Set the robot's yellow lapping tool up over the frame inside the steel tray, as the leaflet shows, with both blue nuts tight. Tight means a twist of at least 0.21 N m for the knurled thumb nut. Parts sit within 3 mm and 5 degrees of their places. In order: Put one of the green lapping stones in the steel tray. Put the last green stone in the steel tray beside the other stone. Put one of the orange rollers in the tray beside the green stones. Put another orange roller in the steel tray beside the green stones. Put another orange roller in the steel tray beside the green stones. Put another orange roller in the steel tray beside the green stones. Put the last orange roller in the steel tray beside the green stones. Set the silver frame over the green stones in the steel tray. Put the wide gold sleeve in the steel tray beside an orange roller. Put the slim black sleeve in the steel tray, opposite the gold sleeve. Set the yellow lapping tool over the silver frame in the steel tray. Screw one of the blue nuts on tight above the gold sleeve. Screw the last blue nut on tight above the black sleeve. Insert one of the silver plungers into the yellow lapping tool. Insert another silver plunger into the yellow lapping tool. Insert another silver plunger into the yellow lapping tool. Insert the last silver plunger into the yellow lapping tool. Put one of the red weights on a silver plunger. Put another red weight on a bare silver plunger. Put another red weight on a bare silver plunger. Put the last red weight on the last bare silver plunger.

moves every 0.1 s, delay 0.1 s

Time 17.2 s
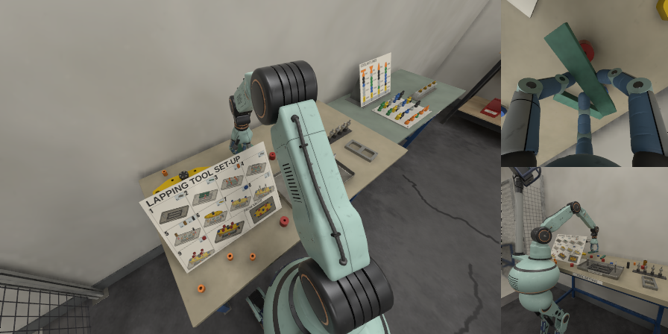C550 R493657403499600501434499575029t500479645i523513647m482509645e513546333

R542499499500518500500
R541500497500519500500m507500498
R541500495500519500500
R541499494500518499500
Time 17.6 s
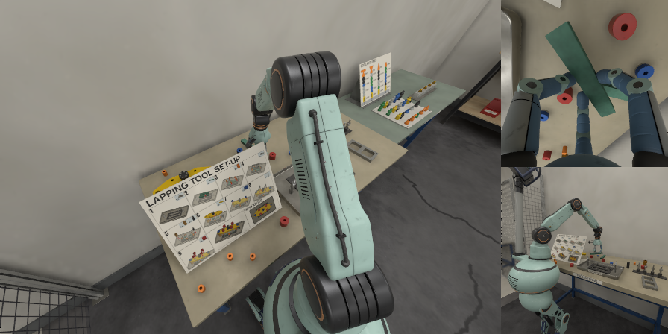C550 R512656402499600501458499591028t500480645i523513647m483507645e522542333

R541500492499518499500
R541500491500519500500m508501498
R541500489500519500500
R540499486500518500500
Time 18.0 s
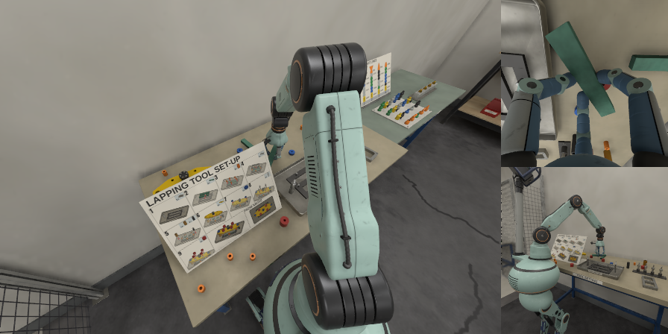C550 R530657398499600501485499599028t500480645i523513647m483507645e530539331

R541499484500519500500
R542500483499519499500i487491494m508502497
R540500481499518499500
R540501479500518500500
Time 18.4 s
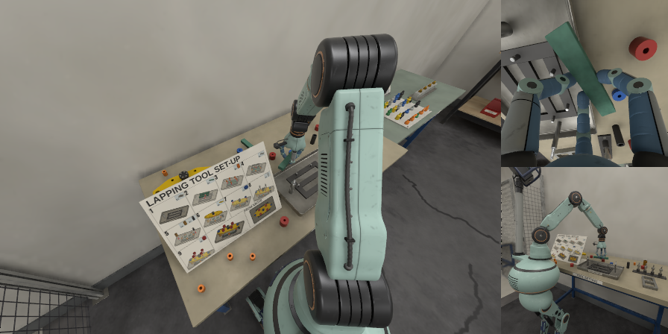C550 R548657391500600501514500599028t500480645i523513647m483508645e538535328

R537503479500516500500
R533506480500513500500
R525509484500511499500
R517512489500509499500
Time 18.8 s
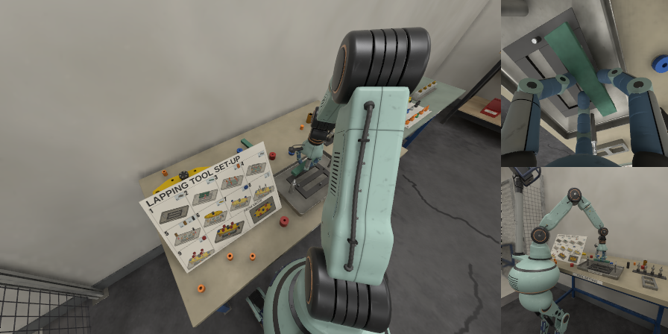C550 R563659382499600501536499593028t500480645i524513647m484508645e545532325

R509511493499505500500
R504505497500502500500
hold
Ri487490494m507503498
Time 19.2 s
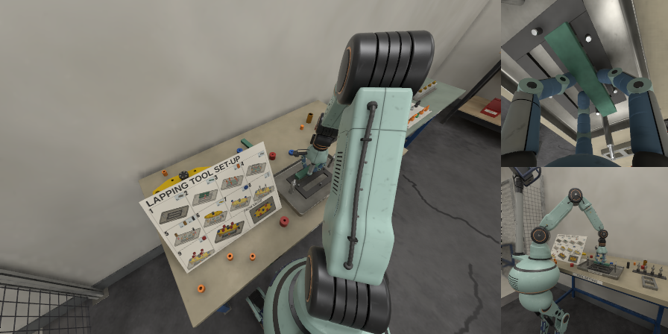C550 R567662379500600501543499590028t500480645i524513647m484508645e548533326

hold
R500502500i486493494m506498497
R502506501
R501509501498499499500
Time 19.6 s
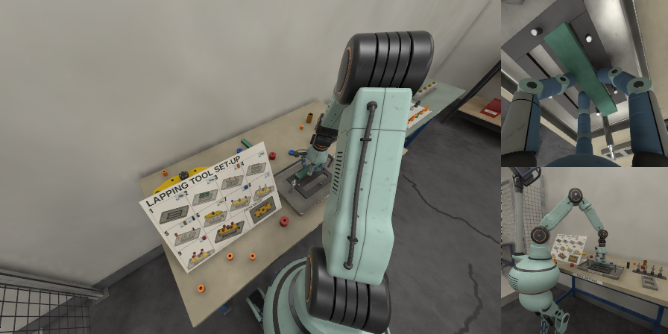C550 R567663379500600501543499590028t500480645i524513647m484508644e548533326

R500509501493499498500
R499507501492500497500
R499506500i487491495m507500498
R501504500
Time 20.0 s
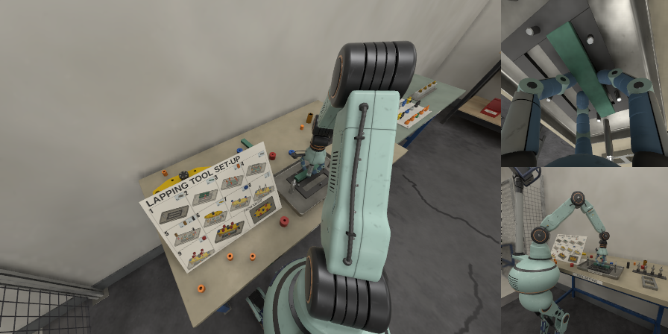C550 R567667379503600492542506591027t500480645i523514647m483506644e548537330

R502501501
R502500501
R500500500501500498500i487490494m507501498
R499500500502500498500
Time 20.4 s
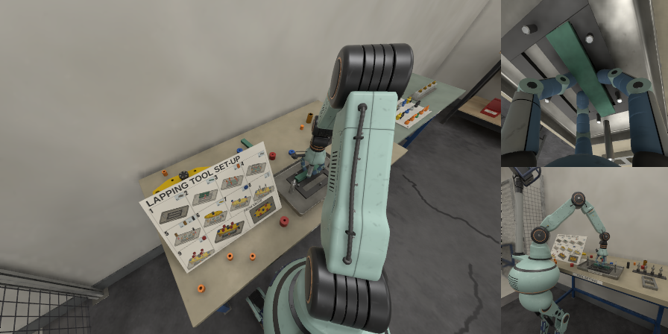C550 R568668380503600493542505590027t500480645i523513647m484506644e548539331

R498500502
R499501501502500501500
R500502499504500503500
R500502498506500504500
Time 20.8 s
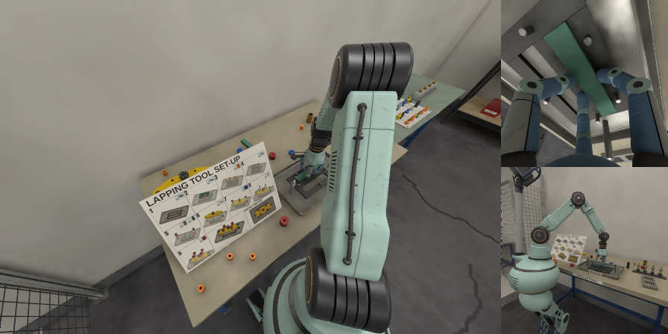C550 R567668380504600496542502591027t500480645i524513647m484507644e548538331

R501503498505500503500m507502498
R501502499503500502500
hold
hold
